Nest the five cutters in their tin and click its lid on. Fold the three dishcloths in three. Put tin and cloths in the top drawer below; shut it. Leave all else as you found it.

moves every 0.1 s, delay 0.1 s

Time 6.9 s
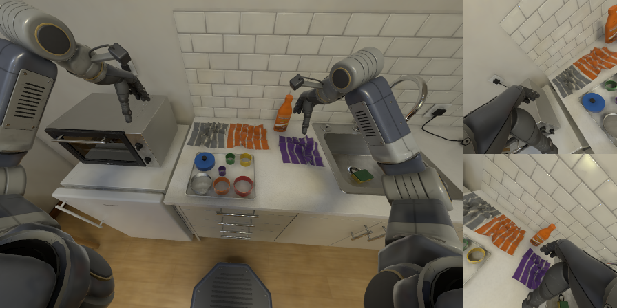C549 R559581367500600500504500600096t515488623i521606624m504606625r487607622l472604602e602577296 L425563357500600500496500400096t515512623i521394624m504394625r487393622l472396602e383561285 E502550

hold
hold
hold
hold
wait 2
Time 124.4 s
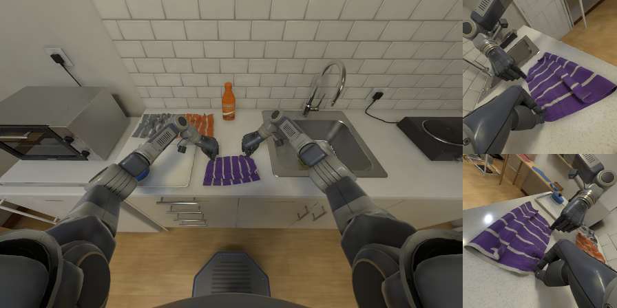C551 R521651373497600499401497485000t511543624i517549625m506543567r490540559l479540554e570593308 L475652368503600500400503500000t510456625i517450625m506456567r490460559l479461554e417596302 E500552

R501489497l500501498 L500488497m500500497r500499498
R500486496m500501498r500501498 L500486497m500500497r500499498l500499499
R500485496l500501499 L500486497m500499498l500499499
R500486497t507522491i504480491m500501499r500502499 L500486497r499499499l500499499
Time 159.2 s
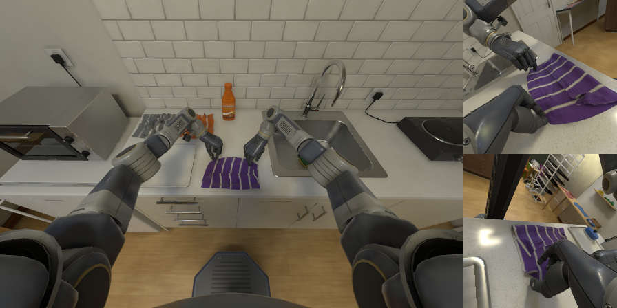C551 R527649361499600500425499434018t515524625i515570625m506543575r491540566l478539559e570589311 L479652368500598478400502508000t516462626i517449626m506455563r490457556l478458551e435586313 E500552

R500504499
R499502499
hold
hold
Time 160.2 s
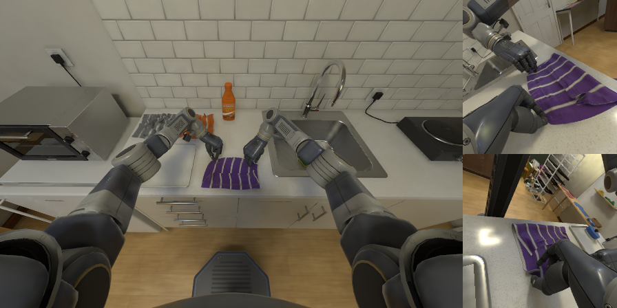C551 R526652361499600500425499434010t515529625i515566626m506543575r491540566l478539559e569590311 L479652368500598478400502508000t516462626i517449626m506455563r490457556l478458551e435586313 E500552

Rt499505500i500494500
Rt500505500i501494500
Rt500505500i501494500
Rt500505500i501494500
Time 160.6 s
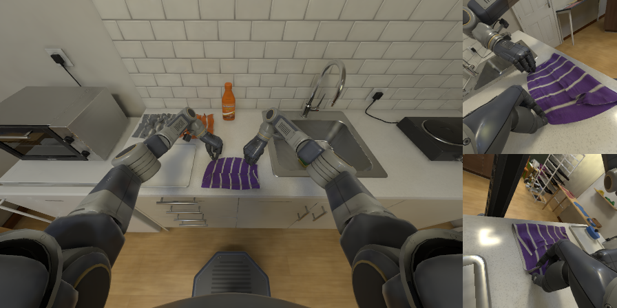C551 R526652361499600500425499434002t515534625i516560626m506543575r491540566l478539559e569590311 L479652368500598478400502508000t516462626i517449626m506455563r490457556l478458551e435586313 E500552

Rt500505500i501494500
Rt500505500i501494499
Rt500507499i501493498
hold
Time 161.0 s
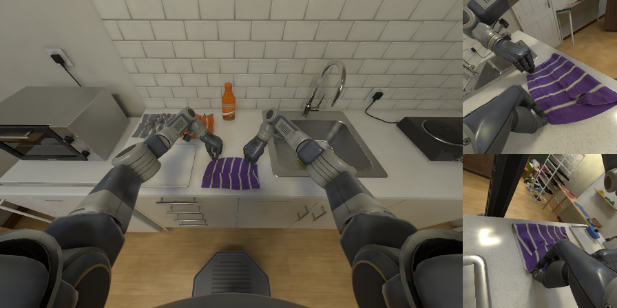C551 R526652361499600500425499434000t515539625i517554626m506543575r491540566l478539559e569590311 L479652368500598478400502508000t516462626i517449626m506455563r490457556l478458551e435586313 E500552

Rt501507498i501493498
Rt502518493i503482493m500500497r500501498l501501498
Rt503527487i505472486r500500497
Rt503531485i505469484m500500497l501501497
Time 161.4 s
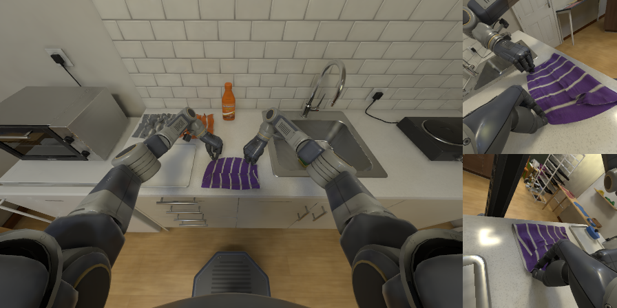C551 R526652361499600500425499434000t516541625i519552626m506543573r491540565l479539558e569590311 L479652368500598478400502508000t516462626i517449626m506455563r490457556l478458551e435586313 E500552

Ri503471485m500500497r500500497
Rm500500497r500500497l500500498
Rm500500497l500500498
Rm500500497r499500497l500500498
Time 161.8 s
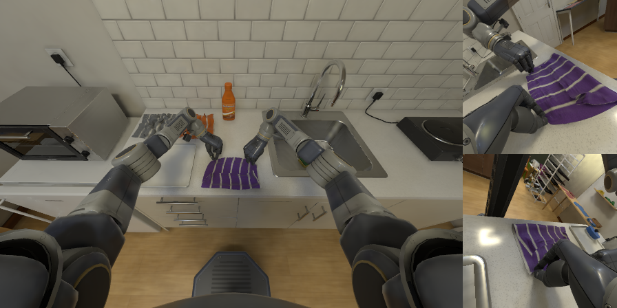C551 R526652361499600500425499434000t512542624i517550625m506543570r491540561l479540556e569590311 L479652368500598478400502508000t516462626i517449626m506455563r490457556l478458551e435586313 E500552

R501499498i505472485m500500497l500501498 L500502497
R501497498501502500500m500500497r500501497l500501498 L499500496501500500500
R501495498502504500500m500500497r500501498l500501498 L498497495503499500500e482503495
R501492497502506500500t507530486m500501498l500501498e514501495 L498493493505498500500e474504492
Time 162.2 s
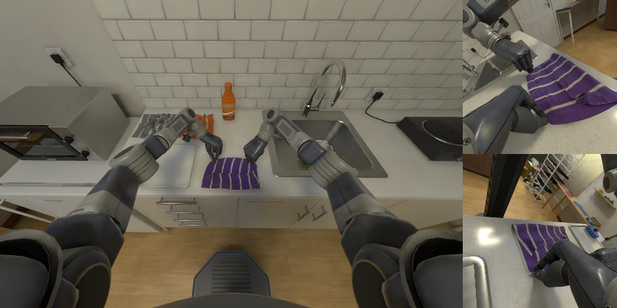C551 R526651360499600501424500435000t511542624i518549625m507543565r490540558l478541553e570590310 L479651368500598480400501508000t516462626i517449626m506455563r490457556l478458551e433586312 E500552

R501490496502508500500m500501498r500501499 L498490492506498500500t502470487i505526487
R501490496503508500500m500501499 L497489493506498500500t501478492i503518493
R501491496503508501500i505473485m500501499r500501499 L497489493506498500500t501482494i503514495
R502491497503508501500i505473485r499501499 L498489494506498500500
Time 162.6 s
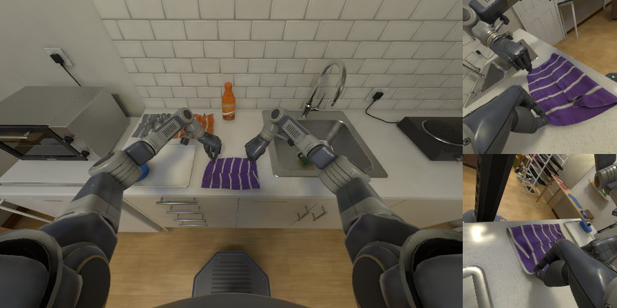C551 R527647360500600505417502444000t509544624i518548625m507545563r490541557l478542551e578592306 L478647366500599489400501505000t516463626i518449626m506455563r490457556l478458551e421588308 E500552

R502491497502508500500r499502499 L498490494505498500500t500480493i501515494
R501491498502508500500t510519492i503487492 L498490494505498500500
R501492497502507501500 L498491494505498500500i498514494
R501494497502505501500 L498494495504498500500
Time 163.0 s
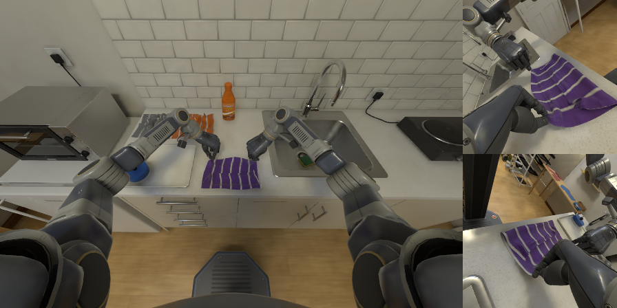C551 R527643359500600508411504455000t508553620i519536620m506546563r490543556l478542551e583595302 L477643364500600497400500502000t515462626i523450626m506455563r490457556l478458551e413590303 E500552

R500496498501503500500t510520491 L499496497
R500498499
Lt504482494
hold
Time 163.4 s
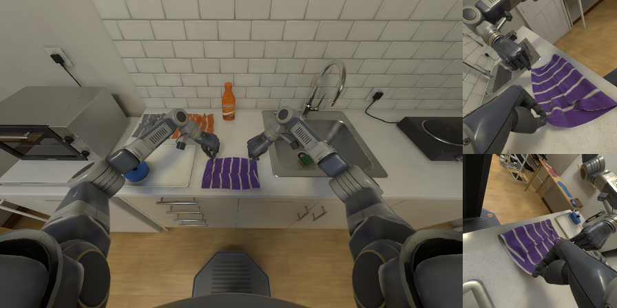C551 R528642359500600510409504459000t507553621i519536620m506547563r490543556l478542551e585596301 L477642363500600500400500500000t512461625i518449626m506455563r490457556l478458551e411590301 E500552

hold
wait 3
R500499497502501500500 L500499496502500500500
R500498494504502500500 L499497493505500500500e491501493
R500496491506504501500 L498496488508500500500e485502488
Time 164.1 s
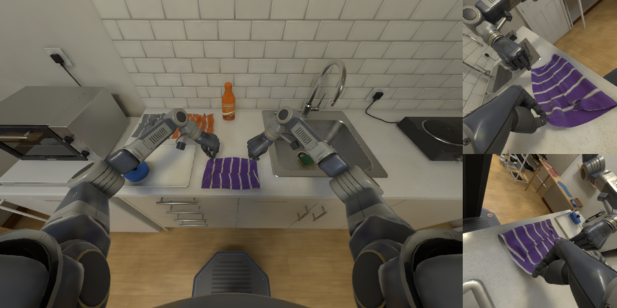C551 R528642358500599511409504459000t507553621i519536620m506547563r490543556l478542551e585596300 L477642363500600501400500500000t512461625i518449626m506455563r490457556l478458551e410590301 E500552

R500495488508506501500 L497495483510500500500
R500495487508506501500 L498494482511500500500
R500496488508506501500 L498494483511500500500
R500497488509505502500e510511479 L498496483510500500500
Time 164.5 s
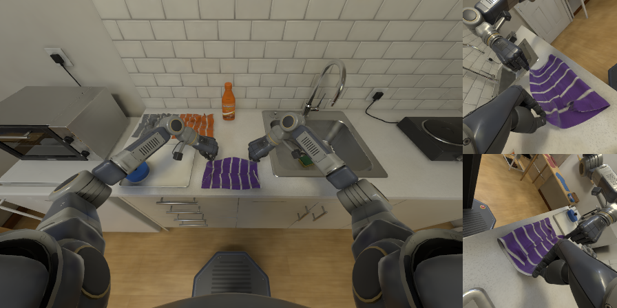C551 R528640355500598521406507467000t507553621i519536620m506547563r490543556l478542551e590601292 L476640358500599515400500500000t512461625i518449626m506455563r490457556l478458551e402593293 E500552

R500498487509505502500 L498498483511500500500
R500499486509504501500 L498499483511500500500
R500500485509503501500 L499500482511500500500
R500500485510503502500 L499500483512500500500
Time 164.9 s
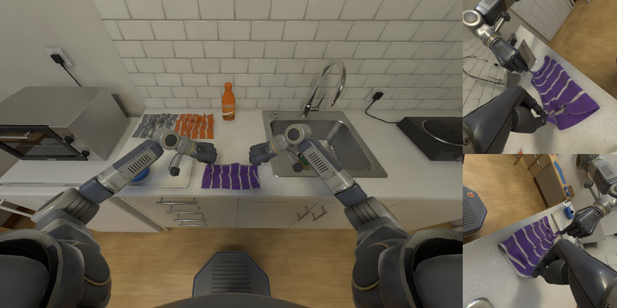C551 R528639350500594535403509476000t507553621i519536620m506547563r490543556l478542551e594607281 L475639351500595532400500500000t512461625i518449626m506455563r490457556l478458551e396597282 E500552

R500501485510503502500 L499501483512500500500e492510474
R500502486510503501500 L499501483511501500500
R500502486510503501500 L499502483511501500500
R500503486509503501500 L499503484511500500500
